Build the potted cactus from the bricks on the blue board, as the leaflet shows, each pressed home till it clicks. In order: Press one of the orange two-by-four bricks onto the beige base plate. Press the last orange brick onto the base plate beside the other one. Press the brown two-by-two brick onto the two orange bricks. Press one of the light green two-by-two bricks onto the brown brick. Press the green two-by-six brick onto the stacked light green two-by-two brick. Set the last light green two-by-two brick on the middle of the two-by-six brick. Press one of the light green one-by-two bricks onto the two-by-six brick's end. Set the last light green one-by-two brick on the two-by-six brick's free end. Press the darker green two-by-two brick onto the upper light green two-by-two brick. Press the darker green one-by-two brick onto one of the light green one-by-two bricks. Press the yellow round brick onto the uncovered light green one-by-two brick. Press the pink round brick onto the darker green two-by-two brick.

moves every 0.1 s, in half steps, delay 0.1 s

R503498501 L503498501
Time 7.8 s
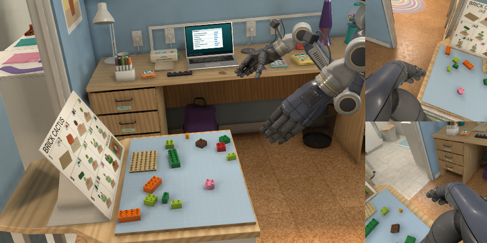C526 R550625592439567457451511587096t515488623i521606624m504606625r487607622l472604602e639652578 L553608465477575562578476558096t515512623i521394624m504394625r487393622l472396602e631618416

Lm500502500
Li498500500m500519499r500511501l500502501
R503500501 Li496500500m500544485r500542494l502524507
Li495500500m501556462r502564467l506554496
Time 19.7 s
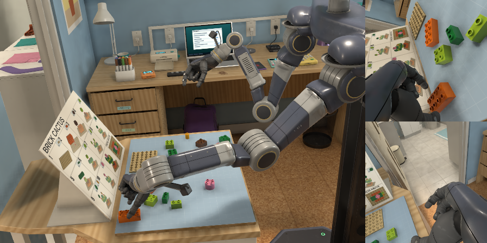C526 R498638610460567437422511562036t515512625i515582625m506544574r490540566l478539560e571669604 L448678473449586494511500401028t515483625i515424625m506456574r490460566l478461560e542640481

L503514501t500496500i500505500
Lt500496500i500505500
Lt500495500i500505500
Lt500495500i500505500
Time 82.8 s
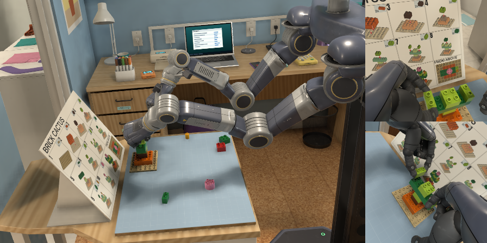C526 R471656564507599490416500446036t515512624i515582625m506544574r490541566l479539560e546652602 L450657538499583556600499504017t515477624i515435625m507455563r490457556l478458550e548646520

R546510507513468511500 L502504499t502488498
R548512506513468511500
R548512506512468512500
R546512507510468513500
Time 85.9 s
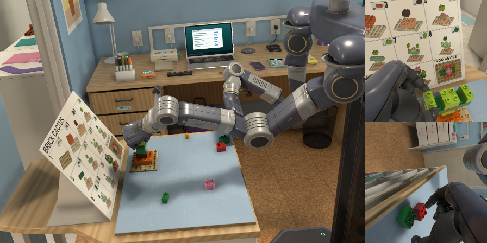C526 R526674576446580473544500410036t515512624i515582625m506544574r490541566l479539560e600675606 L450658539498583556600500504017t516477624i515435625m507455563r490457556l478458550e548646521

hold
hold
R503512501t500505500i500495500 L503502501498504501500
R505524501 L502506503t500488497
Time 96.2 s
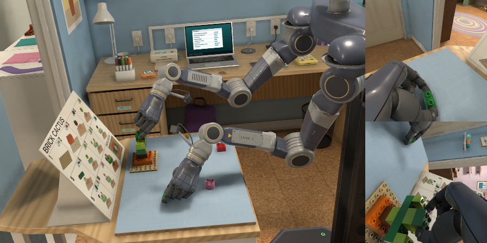C526 R452657548439579497503499400014t514526624i515566625m506545562r490543556l478541551e542648602 L473682492443581510517500599016t515476624i516435625m506455563r490459557l478459551e581668522

hold
R503500501t505525492i504476491 L499484503500504500500
R502498499t501509498i501491498 L498468508500508500500
Rt500499500i500501500 L492462519500516500500
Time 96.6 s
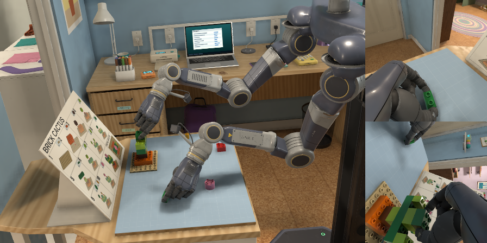C526 R452657548439580497504500400015t514526624i515566625m506545562r490543556l478541551e542648602 L473681492443581511518500598016t515476624i516435625m506455563r490457556l478459551e581668523

R503494501t500498500i500502500 L485464530500526500500
R503480501t500497500i500503500 L482466536500532500500
R504462502t500497500i500504500 L481468539500534500500
R518454515501508497500t500491500i500510500m500499505r500500503l500499501 L482470536500534500500
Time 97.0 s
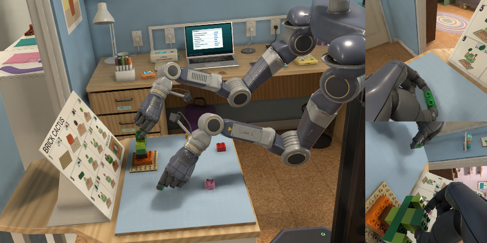C526 R452654548440580498504500400019t514523624i515569625m506545562r490543556l478541551e541646602 L469672500446581522539500592016t515476624i516435625m506455563r490457556l478459551e577666524

R536460532500518496500t500493500i500508500m500499506r500499504l501498505 L482474536500536500500
R551490546499526494500t501495500m500501507r500498507l500499504 L481474539501536502500
R560520557499532491500m500500506r500499504l500499503 L480474540501534502500t502488498
R564536560499534491500m500500505r499501503l500500502 L480472540500534500500
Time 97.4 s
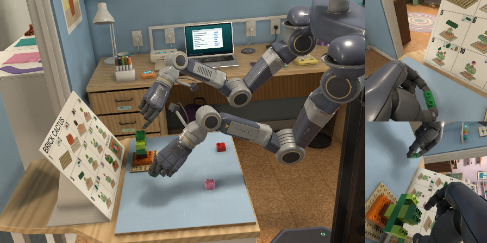C526 R459649555442581504491499400030t514516624i515577625m506544568r490542560l479540555e544650605 L465667507453581534559500580016t515476624i516435625m506455563r490457556l478459551e574664524

R565542561499532491500m500499504r500500502 L480472537500534500500
R564546560499532491500r500500502l501500502 L480472537500534500500
R564548560499534491500 L479472538500534500500
R564548560499534491500r500500502l500500502 L480474540502536499500
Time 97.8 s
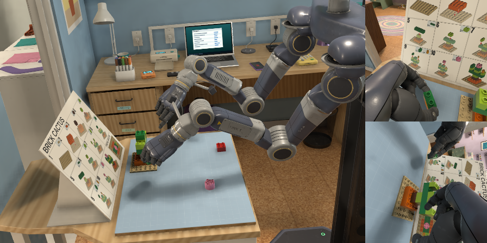C526 R474659571451585518463499407031t515515624i515578625m506544574r490541564l479539557e562665609 L460660518466582546580500559016t516476624i516435625m506455563r490457556l478459551e564659524

R561548559498532492500r500499501l500500502 L481474539502536499500
R555546553498528492500r500499501 L480472537500534500500
R547542544498524492500r500499501 L479472538501534502500
R532536530498518497500 L479474538501534502500e459462501
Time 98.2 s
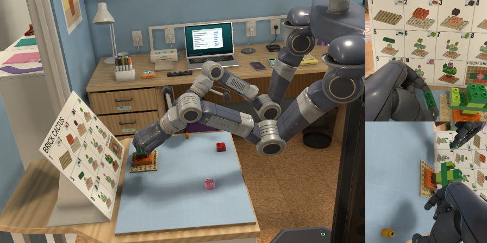C526 R486669582461588526445500416031t515515624i515578625m506544574r490541565l478539559e575671609 L456655526478582553592499538016t516476624i516435625m506455563r490457556l478459551e557654523

R516528516499510498500 L479478538500532500500
R507516508 L482486536500530500500
L485496530500526500500
L492508521501518502500
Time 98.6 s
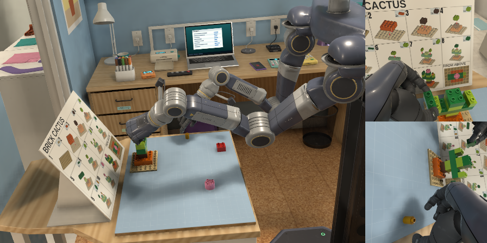C526 R491675587465589528438500422031t515515624i515578625m506544574r490540566l479539559e583673608 L452651535492582557599499514016t516476624i516435625m506455563r490457556l478459551e549646523

L496518509501510502500
L500514504
hold
L503500501
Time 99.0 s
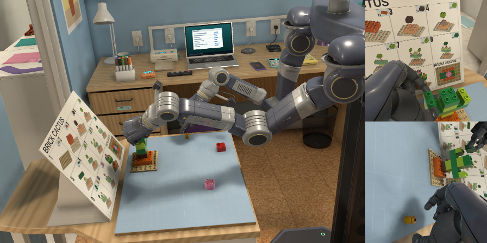C526 R491675587465589528438500422031t515515624i515578625m506544574r490540566l479539559e583673608 L450654538498582558600500505016t516476624i516435625m506455563r490457556l478459551e547645522

hold
R502500499t500504500i500496500
R502510499t500505500i500495500 L502502499499502498500
R502522499i500495500 L499506498500504496500
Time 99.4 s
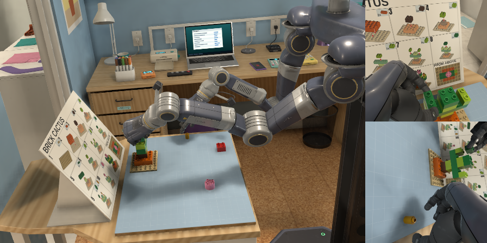C526 R491675587465589528438500422028t515517624i515576625m506544574r490540566l479539559e583673608 L450654538498582558600500505016t516476624i516435625m506455563r490457556l478459551e548645522

R502528499t500504500i500495500 L499508498
R502528499t500503500i500495500 L502508499
R503518501t500503500i500495500
R503510501t500503500i500495500
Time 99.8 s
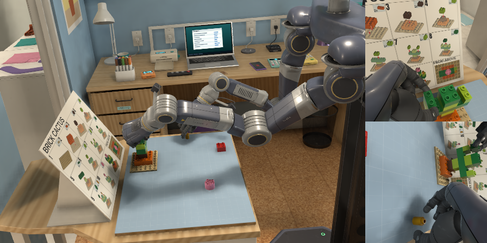C526 R491681587465589528438500422021t515521624i515570625m506544574r490540566l479539559e586674608 L450656538500582558600498503016t516476624i516435625m506455563r490457556l478459551e547645521

Rt500503500i500495500
Rt500503500i500495500
Rt500503500i500495500
Rt500503500i500495500
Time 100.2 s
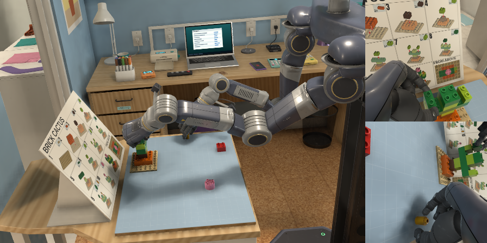C526 R491682587465589528438500422014t515525624i515564626m506544574r490540566l479539559e587674608 L450656538500582558600498503016t516476624i516435625m506455563r490457556l478459551e547645521

Rt500503500i501495500
Rt500504500i501494500
Rt500504500i501494500
Rt499504500i500494500
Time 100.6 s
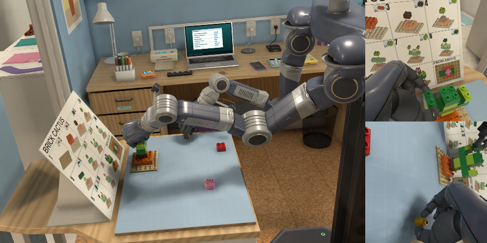C526 R491682587465589528438500422008t515528624i516558626m506544574r490540566l479539559e587674608 L450656538500582558600498503016t516476624i516435625m506455563r490457556l478459551e547645521

Rt500499500i500496500 Lt500487497i501512497
Rt500504499i500495498r500500499 L502504499t500483496i501516496
Rt501509498i502491496m500500497r500500497l500500498 L502508499i502516495
Rt501513497i502490496l501500497 L502510499i503517495
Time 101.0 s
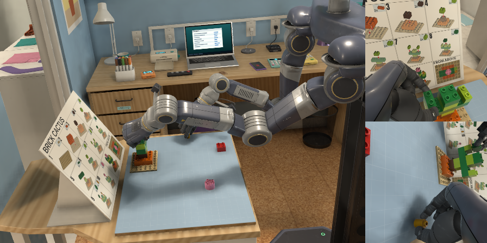C526 R491682587465589528438500422006t515528624i516555626m506544574r490540566l479539559e587674608 L450656538500582558600498503016t516476624i515435625m506455563r490457556l478459551e547645521

Rm500500497r500500497 L502512499t501482496i503517495
Rt501513497i501489496m500500497r500500497l501501497 L502510499
Rt502512497m500500497r500500497
Rm500500497r500500497l500500498 L503504501
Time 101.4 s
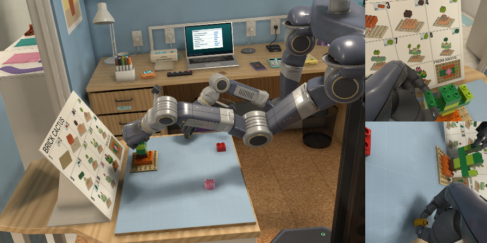C526 R491682587465589528438500422004t515530624i516556626m506544570r490540562l479540556e587674608 L450657537499581558600498503016t516476625i516435625m506455563r490457556l478459551e547645521

R500500500m500500497r500500497l500500498 L503500501
hold
Rm500500497r500501497l500501498 L503500501
hold
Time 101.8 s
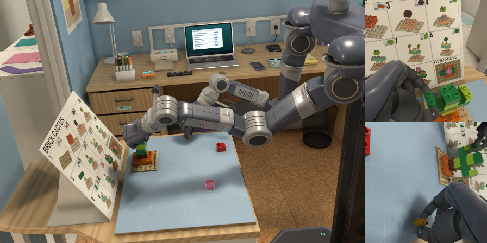C526 R491682587465589528438500422005t515530624i516555626m506544567r490540559l479540553e587674608 L450657538500582558600498503016t516476625i516435625m506455563r490457556l478459551e547645521

Rm500500497l500501498
Lt500485496i502513496
Rm500501498r499501499l500501499 Lt500494499i501505499
L502498499t500501500i500499500
Lt500502500i500498500
Rr500502499 L502496499t500503500i500497500
L502482499t500504500i500496500
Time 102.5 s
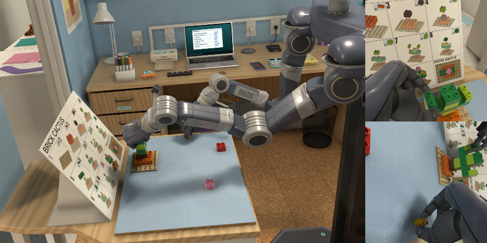C526 R491682587465589528438500422005t515530624i516555626m506545563r490542556l478542551e587674608 L450657537500582558600498503019t516478625i516433625m506455563r490457556l478459551e547645521

L503464498498500501500t500510500i500488500m500501505r500500503l500501503
L516458492491502501500t499509500i499487500m500501506r500501504
L531462486481504500500m500500506r500502507l501503504
L543480482474506499500m500500506r500501504l501501504
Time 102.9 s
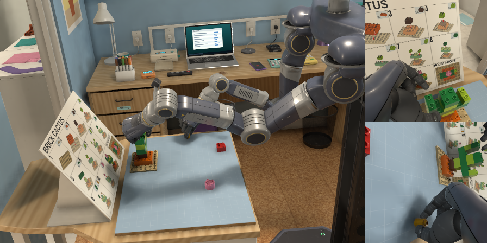C526 R491682587465589528438500422005t515530624i516555626m506545563r490543556l478542551e587674608 L452650536500584554600498502034t516487625i515421625m506456567r490458559l478460554e546643521

L551502476469508500500m500500506r500500503l501501504
L555516474466508502500r500500502
L556520476466508502500r500500502l500500502
L554522477465508500500
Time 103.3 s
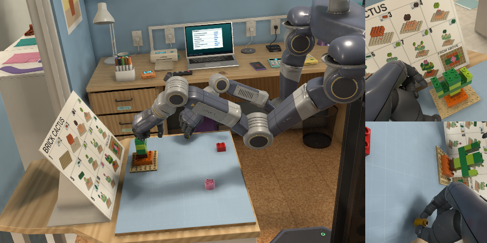C526 R491682587465589528438500422005t515530624i516555626m506545563r490543556l478542551e587674608 L463651530501595532600499498036t515489625i515419625m506456574r490459564l479461558e551650520

L554522477466508502500r500501501l500500501
L556522476466508502500r500501501
L555524474466508502500
L555524474466508502500r500500501
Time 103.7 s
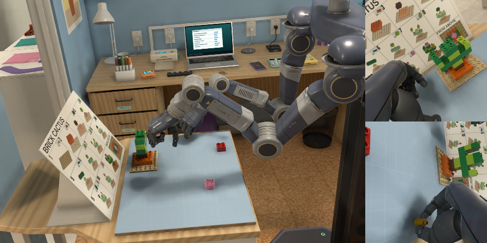C526 R491682587465589528438500422005t515530624i516555626m506545563r490543556l478542551e587674608 L475657524501600505600499492036t515489625i515419625m506456574r490459565l479461559e559658518

R502498499 L556524476467508503500r500500501
R497484495500502500500 L556524476467508503500
R489466490500506500500 L556524476467508503500
R472454477501514502500 L556524476468506505500
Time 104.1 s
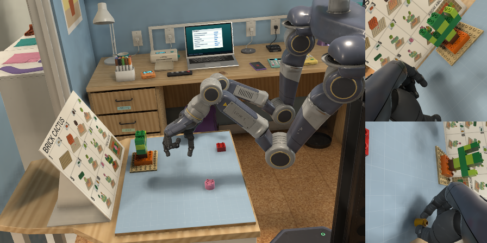C526 R490681586465589528437500422005t515530624i516555626m506545563r490543556l478542551e586674608 L486662518498599483599500487036t515489625i515419625m506456574r490459566l479461559e567664515

R454446462501522502500 L555524474466506506500
R441440452500526500500 L555526474466508506500
R434438448502528499500 L555528474466508506500
R432440445503530501500 L551528476468506505500
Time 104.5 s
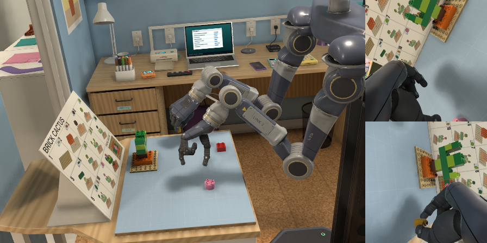C526 R481670579470589534426500432005t515530624i516555626m506545563r490543556l478542551e570669606 L497667512492591459598500481036t515489625i515419625m506456574r490460566l479461559e581671509

R432442445501532502500 L546528479473504505500
R432444445501532502500 L533526485481504504500
R430446446501532502500 L519524493489504502500
R431460448501530502500 L510516497
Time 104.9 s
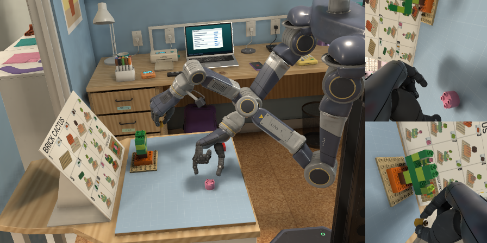C526 R465657568479589541412502452005t515530624i516555626m506545563r490543556l478542551e549654597 L507673506486580442597500477036t515489625i515419625m506456574r490460566l479461559e596675503

R437476454501526502500
R460498468501518502500
R482516485499508503500
R496516498
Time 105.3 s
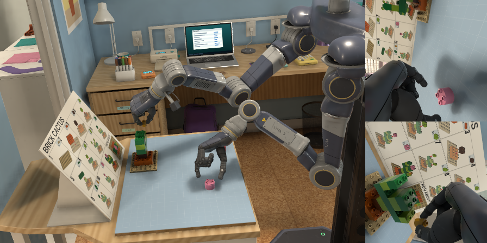C526 R452652557488588546404502471005t515530624i516555626m506545563r490543556l478542551e539639585 L507675506486579440597500476036t515489625i515419625m506456574r490460566l479461559e598675502

R501508502
hold
R501500502500500500500
hold
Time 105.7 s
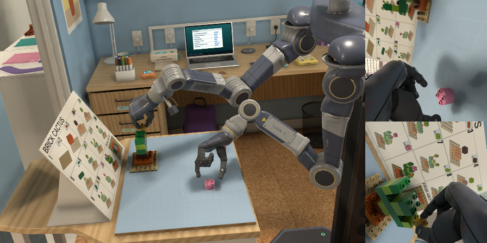C526 R451654557487588545404501471005t515530624i516555626m506545563r490543556l478542551e539639585 L508675506486579441597500476036t515489625i515419625m506456574r490460566l479461559e598675502

Lt500497500i500503500
R502502503 L502510503t500496500i500505500
R503508505502500499500 L502522503499502503500t500496500i500505500
R502510503 L502528503t500496500i500505500
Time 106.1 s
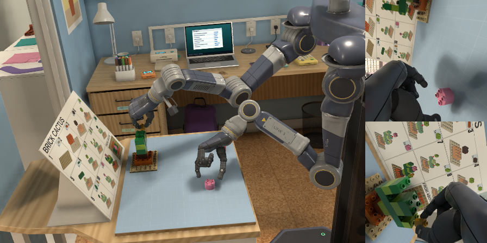C526 R451654557487588545404501471005t515530624i516555626m506545563r490543556l478542551e539639585 L508676506486579441597500476033t515487625i515421625m506456574r490460566l479461559e599675502

R501508502 L501528502t500496500i500505500
R503504501 L501522502t500496500i500505500
L503514501t500496500i500505500
Lt500495500i500505500
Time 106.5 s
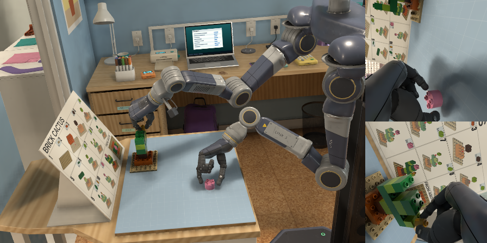C526 R451655558488588546404502471005t515530624i516555626m506545563r490543556l478542551e539640585 L507682506485579440597501476026t515482625i515427625m506456574r490460566l479461559e602675500

Lt500495500i500505500
Lt500495500i500505500
Lt500495500i500505500
Lt500499500i500501500
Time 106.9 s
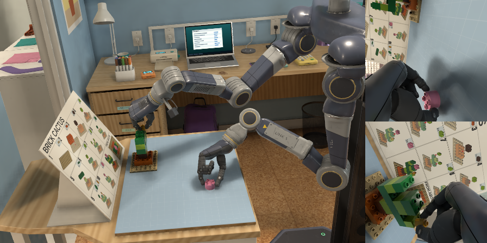C526 R451656558488588546404502471005t515530624i516555626m506545563r490543556l478542551e539640585 L508682506484579440597501475017t515477625i515432626m506456574r490460566l479461559e603675500

R503500498 Lt500495499i501505499r500500499
R505498497 Lt500490497i501509497m500500497r500500497l500499498
R503498498 Lt501487497i502512497l501500497
R499498503 Lt501488497i501512497m500500497r500500497l501499497
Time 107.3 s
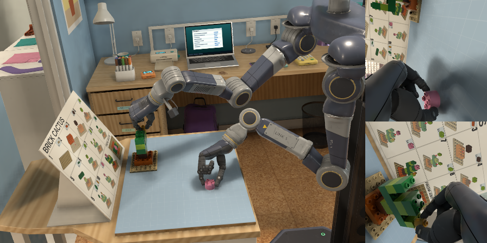C526 R452656557488588546404502471005t515530624i516556626m506545563r490543556l478542551e539640585 L507683506484579440597501475016t515476624i515433625m506456573r490459564l478461558e603675500

R499500503 Lm500500497r500500497l501499498
R503502501i502490496 Li501512497m500500497r500500497l501500498
Lm500500497r500500497l500500498
hold
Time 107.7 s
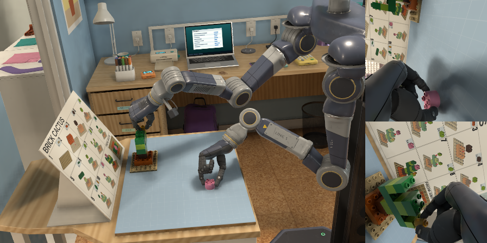C526 R451656557488588546404502471005t515530624i516556625m506545563r490543556l478542551e539640585 L508682506484579440597501475015t515475624i515434625m507456569r490460561l479460555e603675500

Lm500500497r500499497l500500498
hold
Lm500500497r500499497l500499498
R500500504
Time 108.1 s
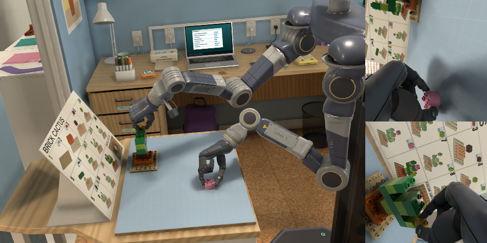C526 R452656557488588546404502471005t515530624i516556625m506545563r490543556l478542551e539640585 L508682506484579440597501475015t515475624i515434625m507456566r490459558l479460553e603675500

R499500505 Lm500499498r499499498
hold
R503500501 Lm500499498r499499499l500499499
R504502500498500501500
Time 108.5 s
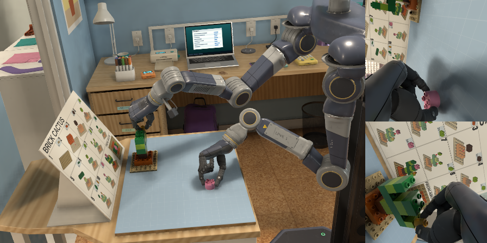C526 R451656558488588546404502471005t515530624i517556625m506545563r490543556l478542551e539640585 L508682506484579440597501475016t515475624i515434625m507455563r490458556l478459552e603675500

R504506500494500501500
R504508502491500501500
R503510505493500500500
R502508503496500500500t504512497i501490497
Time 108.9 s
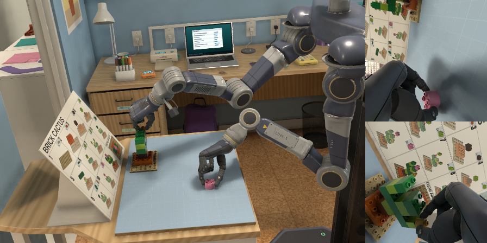C526 R451657558487590542404500471005t514530624i516556625m506545563r490543556l478542551e540641586 L508682506484579440597501475016t515475624i515434625m507455562r490458556l478458551e603675500

R503506501
R503502501
R503500501
R502500499
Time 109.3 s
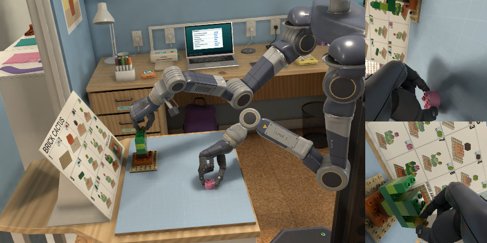C526 R451657558487590541404499471005t515530624i516556626m506545563r490543556l478542551e540642587 L508683506484579440597501475016t515475624i515434625m507455562r490458556l478458551e603675500

hold
hold
R503502501498500497500
R501506502495500496500
R501508502495500496500
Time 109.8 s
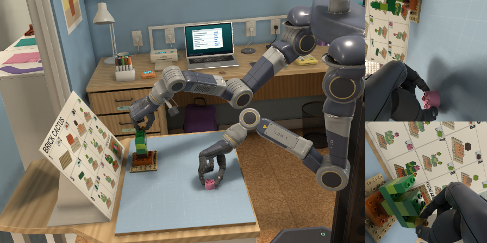C526 R452657558488591541404500471005t515531624i516556626m506545563r490543556l478542551e540641587 L508682506484579440597501475016t515475624i515434625m507455562r490458556l478458551e603675500

R501510502497500495500
hold
hold
R503506501499500498500
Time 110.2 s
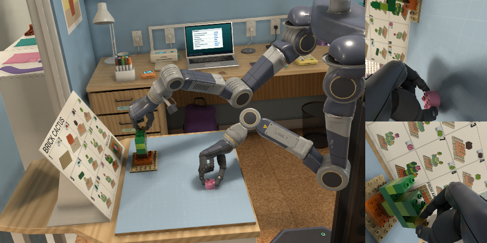C526 R451657558490592538404501471005t515530624i516555626m506545563r490543556l478542551e539641587 L508682506484579440597501475016t515475624i515434625m507455562r490458556l478458551e603675500

R503502501
hold
hold
R503500501t503509498i501493498 L498482504500504500500
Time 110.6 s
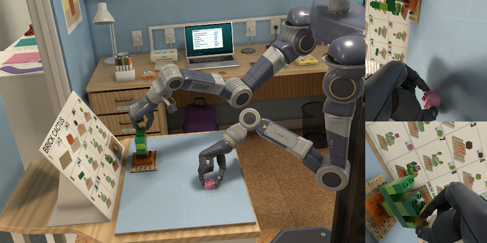C526 R451657558490592538404502471005t515530624i516555626m506545563r490543556l478542551e539641587 L507682506484579440597501475016t515475624i515434625m507455562r490458556l478458551e603675500

R503498501t501503499i500498499 L490466511500508500500
Rt500499500i500501500 L474458523500518500500
R501496502t500498500i500502500 L461456533499528498500
R501478502t500497500i500503500 L453458538499532498500
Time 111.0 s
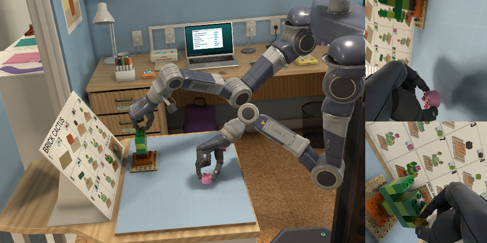C526 R451657558490592538404502471007t515529624i516557626m506545563r490543556l478542551e539641587 L503675510478579442594500465016t515475624i515434625m507455562r490458556l478458551e595675503

R501458506t500496500i499504500 L450460541500536500500
R502446527t500489500i499515500m500498503r500498504l501498503 L450462541500536500500
R501440556t500484500i499521500m500499504l500499503 L450462541500536500500e447484525
R500446582t500489500m500499508r500498507l501498505 L447462541501536502500
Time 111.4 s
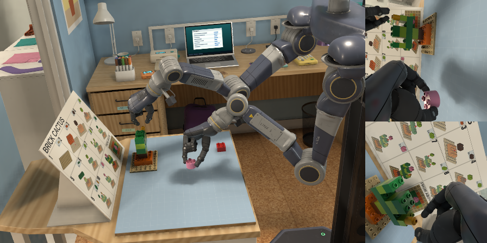C526 R451648562490592538404502471018t515522625i515566626m506544564r490542558l478541552e537637589 L491667519465579450581499442016t515475624i515434625m507455562r490458556l478458551e583672508

R500456593t500495500r500500504l500499503 L448462542501538502500
R499466592m500500506r500500503 L448462542500538500500
R499474580t500501500m500500504r500500502l500500502 L449464540500536500500
R502490557r500500502e496500533 L448464538500536500500
